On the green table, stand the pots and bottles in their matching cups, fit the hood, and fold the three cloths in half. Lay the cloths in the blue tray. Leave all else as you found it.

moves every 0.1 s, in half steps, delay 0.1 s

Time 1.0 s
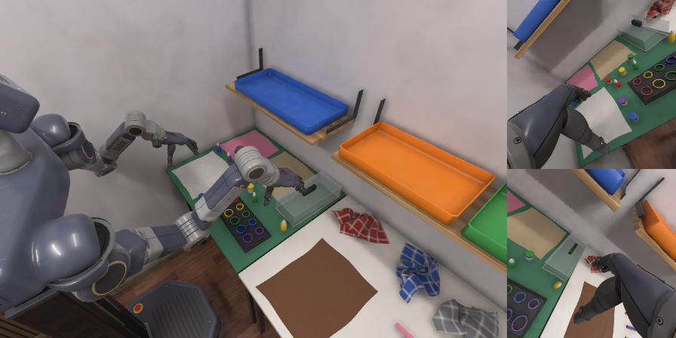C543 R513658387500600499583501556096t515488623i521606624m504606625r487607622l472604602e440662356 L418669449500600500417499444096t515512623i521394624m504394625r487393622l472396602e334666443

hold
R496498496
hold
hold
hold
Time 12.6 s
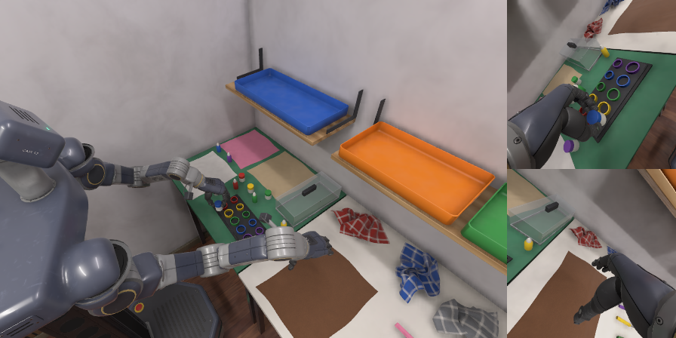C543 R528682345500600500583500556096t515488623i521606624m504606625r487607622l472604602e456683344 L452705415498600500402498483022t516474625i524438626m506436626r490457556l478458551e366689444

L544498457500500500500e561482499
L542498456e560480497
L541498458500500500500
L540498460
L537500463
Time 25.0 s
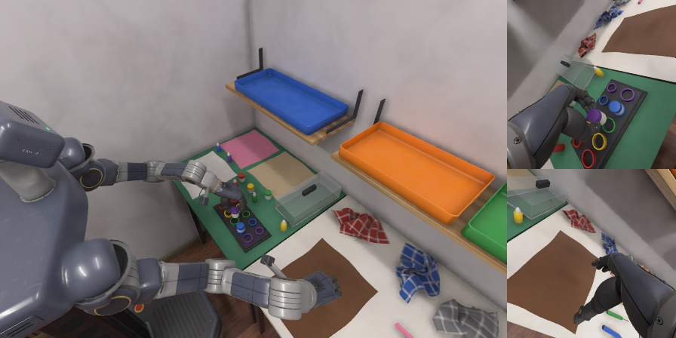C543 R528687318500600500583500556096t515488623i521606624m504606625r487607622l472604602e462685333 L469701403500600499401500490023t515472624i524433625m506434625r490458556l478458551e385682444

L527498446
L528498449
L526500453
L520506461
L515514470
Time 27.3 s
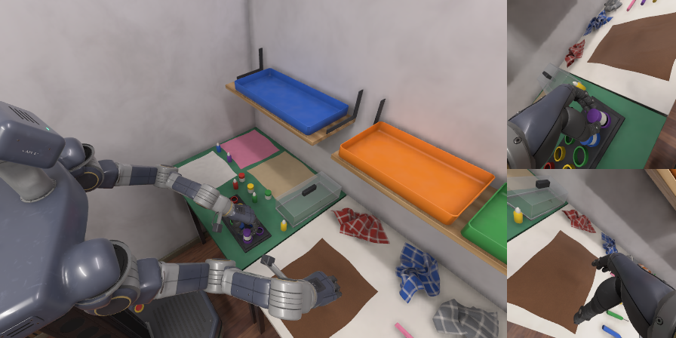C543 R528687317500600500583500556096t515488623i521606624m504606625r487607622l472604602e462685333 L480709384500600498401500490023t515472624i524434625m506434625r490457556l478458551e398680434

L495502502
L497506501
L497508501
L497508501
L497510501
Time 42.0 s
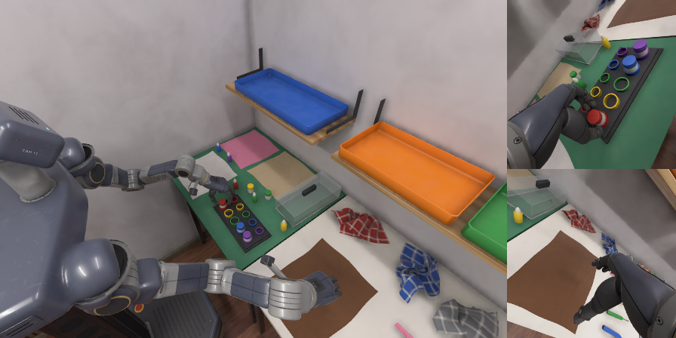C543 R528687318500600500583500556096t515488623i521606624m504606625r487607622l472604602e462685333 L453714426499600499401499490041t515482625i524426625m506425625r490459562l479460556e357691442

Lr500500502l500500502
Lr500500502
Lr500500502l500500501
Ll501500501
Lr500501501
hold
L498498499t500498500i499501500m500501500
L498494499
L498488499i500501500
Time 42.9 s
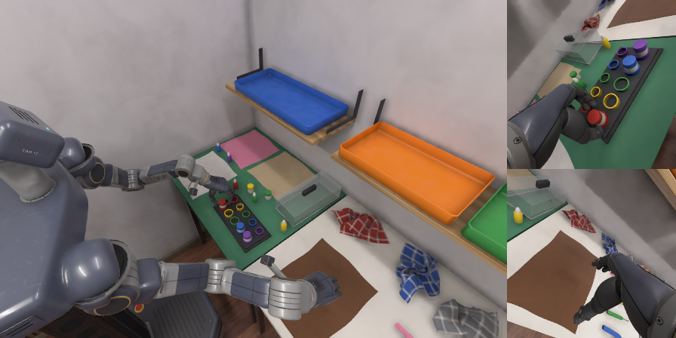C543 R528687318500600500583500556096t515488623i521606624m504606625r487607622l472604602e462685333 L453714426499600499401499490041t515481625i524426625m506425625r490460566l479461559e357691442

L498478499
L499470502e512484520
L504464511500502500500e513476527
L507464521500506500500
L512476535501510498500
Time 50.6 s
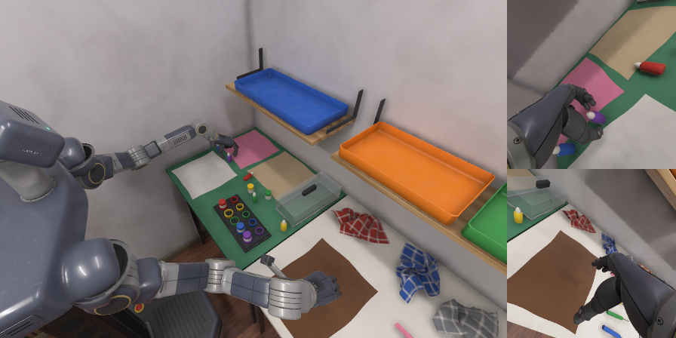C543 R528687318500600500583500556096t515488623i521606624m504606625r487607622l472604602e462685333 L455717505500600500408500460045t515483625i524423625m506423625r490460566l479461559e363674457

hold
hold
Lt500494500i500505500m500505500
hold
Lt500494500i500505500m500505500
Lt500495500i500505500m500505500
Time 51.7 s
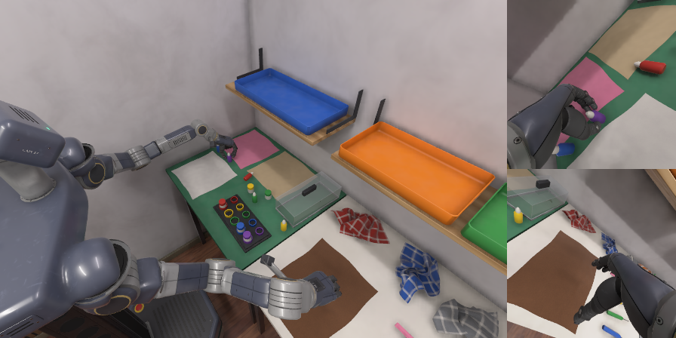C543 R528687318500600500583500556096t515488623i521606624m504606625r487607622l472604602e462685333 L455718505500600500408500460022t515471625i524434625m506435625r490460566l479461559e363674457

Lt500499500i500501500m500503500
Lt500494498i499502499m500502499
Lt501490497i499504499m500503498r500500498l500500498
Li499504499r500500497
Lm500504498l500500497
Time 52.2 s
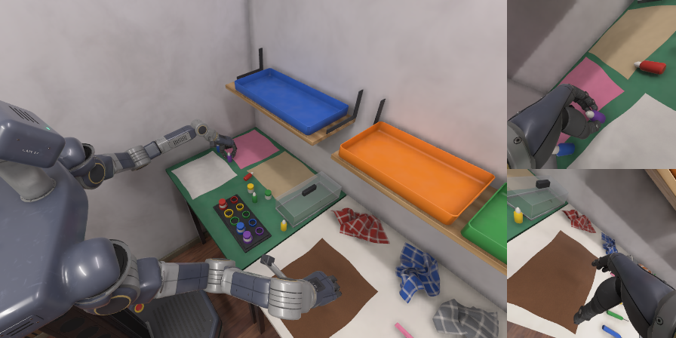C543 R528687318500600500583500556096t515488623i521606624m504606625r487607622l472604602e462685333 L455718505500600500408500460018t515469625i524436626m506437626r490460566l479461559e363674457

Lt500492498r500500497
Lr500500497l501500498
Lr500500497l500499498
hold
Lr500500497l500500498
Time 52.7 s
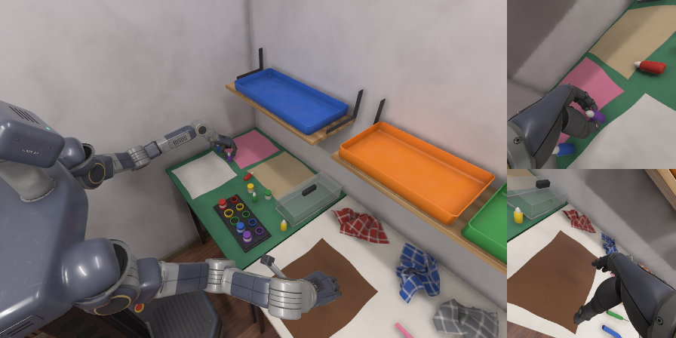C543 R528687318500600500583500556096t515488623i521606624m504606625r487607622l472604602e462685333 L455718505500600500408500460017t515469625i524436626m506437625r491460560l479460554e363674457

L498496499r499499498l500499498
L498492499
L499484497
L499476497r500499499l500500499
L498470499
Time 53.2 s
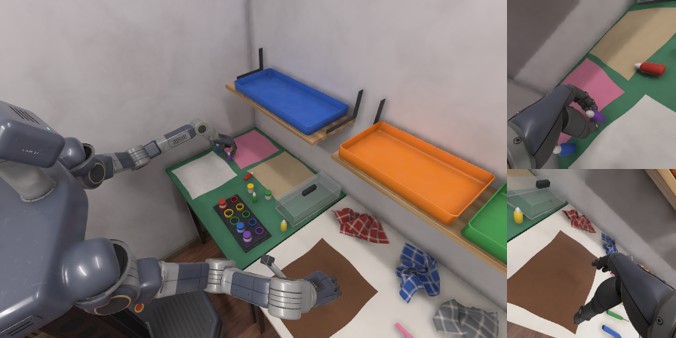C543 R528687318500600500583500556096t515488623i521606624m504606625r487607622l472604602e462685333 L455715505500600500408500460017t515469625i524436626m506437625r490459558l478459552e363673458

L498462499e499482511
L499454497r500499499e500478513
L498448499e502476514
L501446494
L505446482500502500500
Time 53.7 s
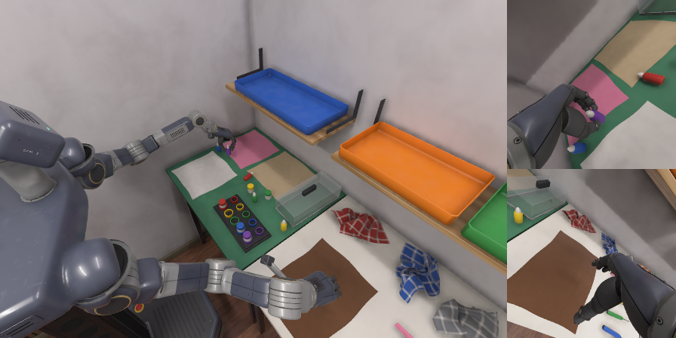C543 R528687318500600500583500556096t515488623i521606624m504606625r487607622l472604602e462685333 L455704505500600500408500460017t515469625i524436626m506437625r490458557l478459551e363669460

L509460464500506500500
L514480451500508500500
L517496444500508500500
L518500442498508499500
L517498444498510499500e506504496
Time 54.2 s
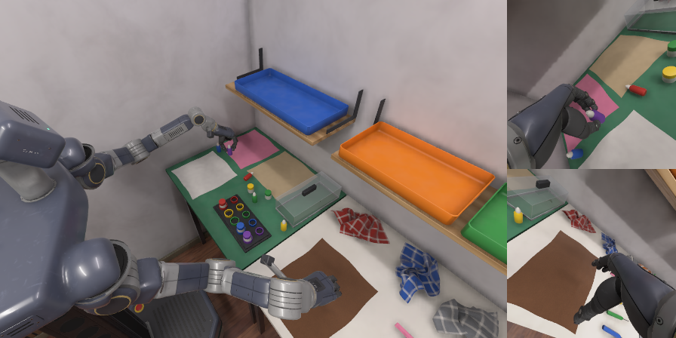C543 R528687318500600500583500556096t515488623i521606624m504606625r487607622l472604602e462685333 L459697493500600500406500465017t515469625i524436626m506437625r490458557l478459551e363668461

L518498442500510500500e508502497
L516498441500508500500e511504496
L516500441498508499500
L517498444498508499500
L517498444500510500500
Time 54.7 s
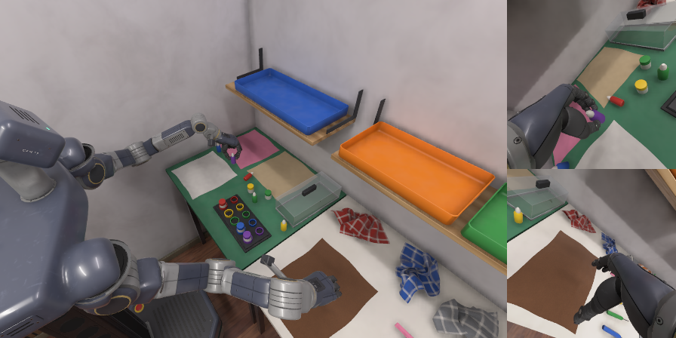C543 R528687318500600500583500556096t515488623i521606624m504606625r487607622l472604602e462685333 L464697477500600499404500473017t515469625i524436626m506437625r490458557l478459551e365670460

L518500442500510500500
L518500442500508500500
L516498441500508500500
L515498443500510500500e517498497
L517498444498510499500e519496498
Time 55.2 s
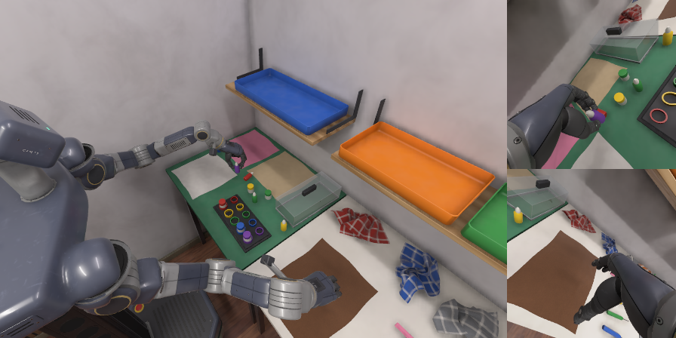C543 R528687318500600500583500556096t515488623i521606624m504606625r487607622l472604602e462685333 L469697462500600499402500482017t515469625i524436626m506437625r490458557l478459551e369672458

L517498444498508499500
L517498444500508500500
L517498444500510500500
L516498441500510500500
L516500441500508500500
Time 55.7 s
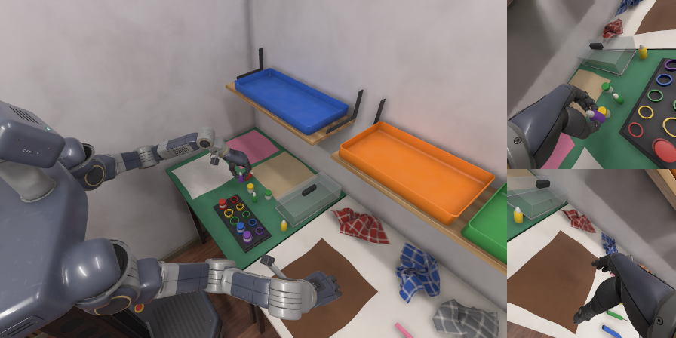C543 R528687318500600500583500556096t515488623i521606624m504606625r487607622l472604602e462685333 L474697446500600499400500491017t515469625i524436626m506437625r490458557l478459551e375672456

L517500444498508499500
L517498444498508499500e528494494
L517498444500508500500e528490494
L517498444500510500500
L517498444500510500500
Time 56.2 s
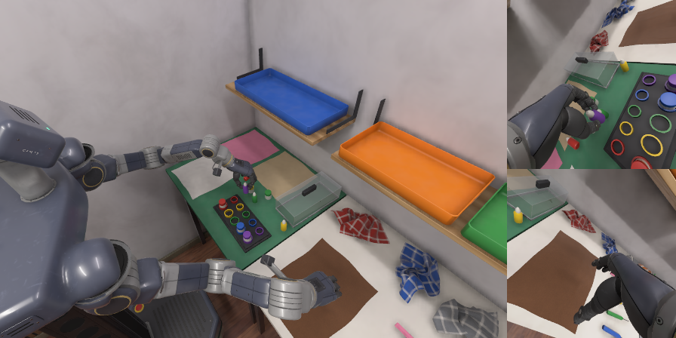C543 R528687318500600500583500556096t515488623i521606624m504606625r487607622l472604602e462685333 L480697430500600498400500499017t515469625i524436626m506437625r490458557l478459551e382671454

L515498443498508499500
L515498443498508499500
L515498443500510500500
L517498444501510498500
L517498444499508497500e531490487
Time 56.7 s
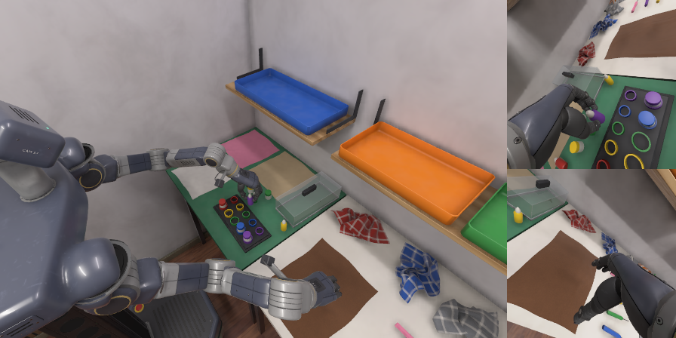C543 R528687317500600500583500556096t515488623i521606624m504606625r487607622l472604602e462685333 L485697414499600498400500508017t515469625i524436626m506437625r490458557l478459551e390671450

L515500447498508499500
L514500449500508500500
L514498451500508500500
L512498454500506500500
L512500459498506499500
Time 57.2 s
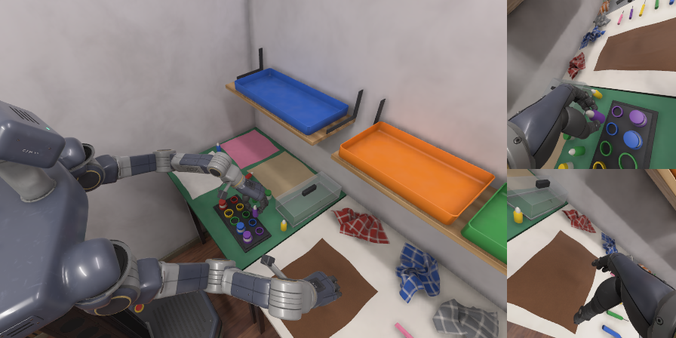C543 R528687317500600500583500556096t515488623i521606624m504606625r487607622l472604602e462685333 L489697400499600498401500515017t515469625i524436626m506437625r490458557l478459551e399669445

L509506464498506499500
L507516472500504500500t499493498i500505498m500503499r500499500
L502526483
L499528493501502498500
L499526497
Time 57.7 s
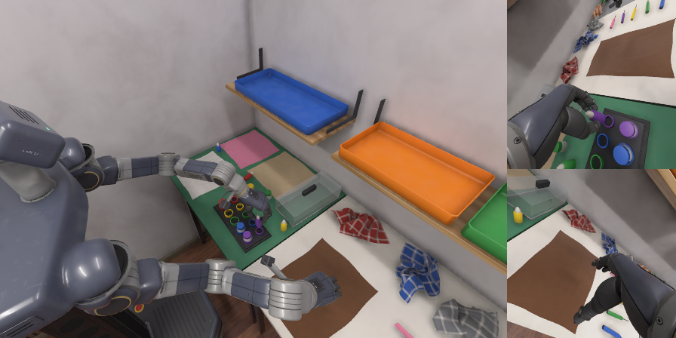C543 R528687317500600500583500556096t515488623i521606624m504606625r487607622l472604602e462685333 L492702392499600498402500519017t514469625i524437625m506437625r490457557l478459551e403669441

L497524501
L497520501t501492498e496504500
L497516501
L497514501
L497510501
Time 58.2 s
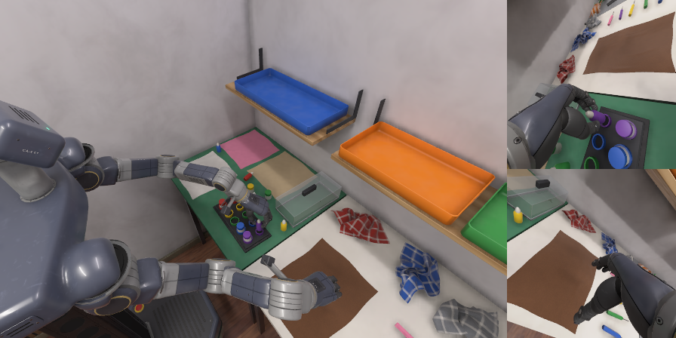C543 R528687317500600500583500556096t515488623i521606624m504606625r487607622l472604602e462685333 L492708392500600498402500520017t514469624i524437625m506437625r490457557l478459551e401672440

L497506501
hold
L497500501t502492498
hold
hold
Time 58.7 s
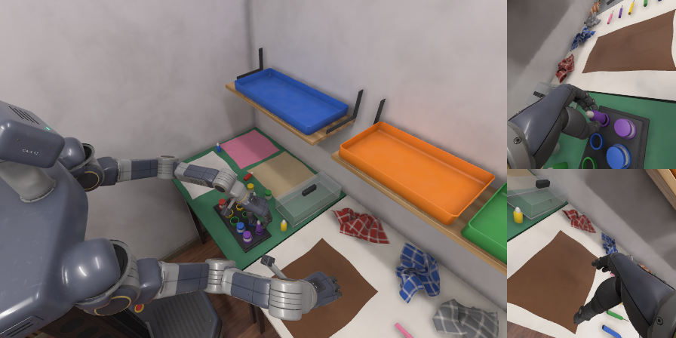C543 R528687317500600500583500556096t515488623i521606624m504606625r487607622l472604602e462685333 L492709392500600498402500520017t515469625i524437625m506437625r490457557l478459551e401673440

L496500500
L496502500
L497506501
L497508501
L497510501t502491498r500500499
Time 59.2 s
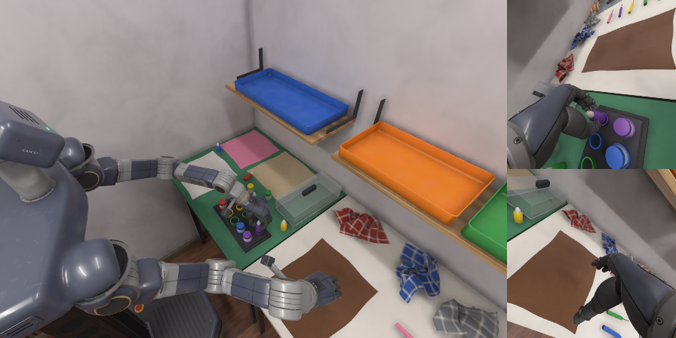C543 R528687317500600500583500556096t515488623i521606624m504606625r487607622l472604602e462685333 L492710392500600498402500520017t515469625i524437625m506437625r490457557l478459551e400673440

L497510501m500504499l500499499
L498508499i499505499
L496508498t501490497
L496506498m500504498
L497504501
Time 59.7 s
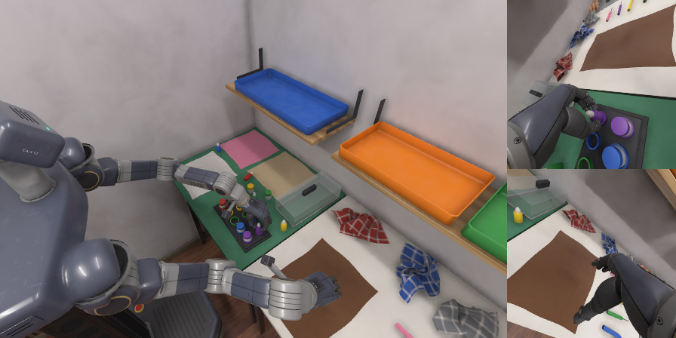C543 R528687317500600500583500556096t515488623i521606624m504606625r487607622l472604602e462685333 L492713392500600498402500520017t516469624i524436625m506437626r490457556l478458550e400675439

Li499506498
L497500501
hold
hold
Lt500489497
hold
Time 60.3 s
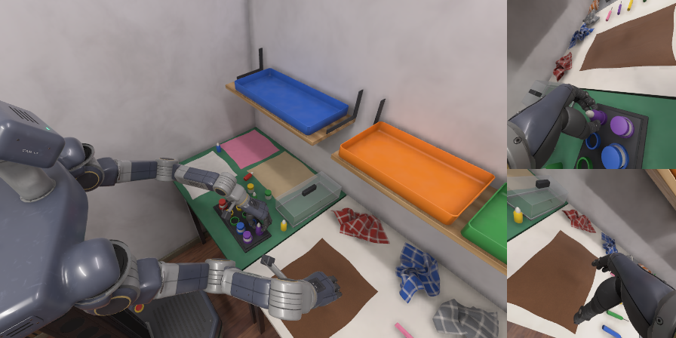C543 R528687317500600500583500556096t515488623i521606624m504606625r487607622l472604602e462685333 L492714392500600498402500520017t516469624i524436625m506437625r490457556l478458550e399675439

L497500501
Lt501489497
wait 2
Lt501494498i499503499m500502499
Lt499500500i500501500m500501500
Lt500502500i500499500m500499500
L497500501t500503500i500497500m500497500
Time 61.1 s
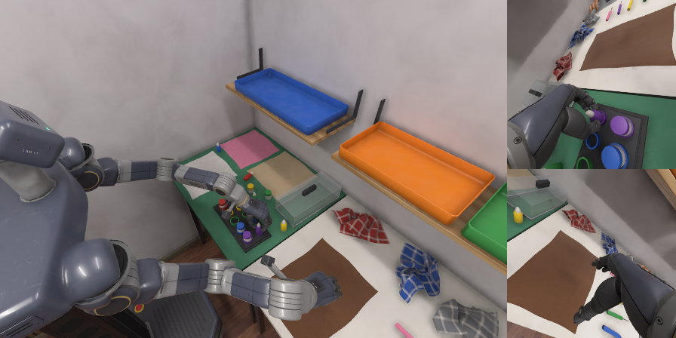C543 R528687317500600500583500556096t515488623i521606624m504606625r487607622l472604602e462685333 L492714392500600498402500520019t515470624i524436625m506437625r490457556l478458550e399675439

Lt500503500i500496500m500496500
Lt500507500i500493500m500493500r500501502l500501501
Li500496500r500503503l501503503
Lt500504500r500502506l500501504
Lr500501504l501502504
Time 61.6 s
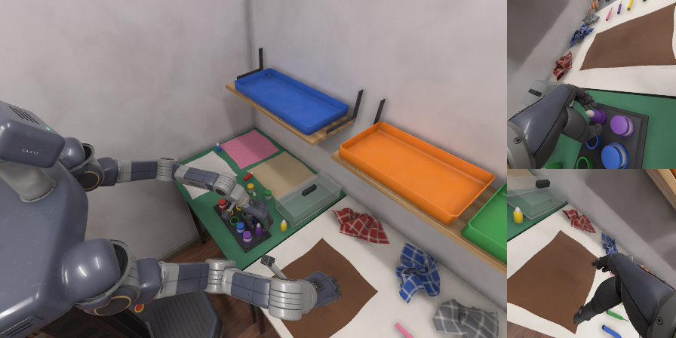C543 R528687317500600500583500556096t515488623i521606624m504606625r487607622l472604602e462685333 L492714393500600498402500520033t515477624i524429625m506429625r490459558l478460553e399675439

Lr500500503l501501505
Li499499500r500500502
Lr500500502l500499503
Lr500500502l500500502
Lr500500502
Lr500500502
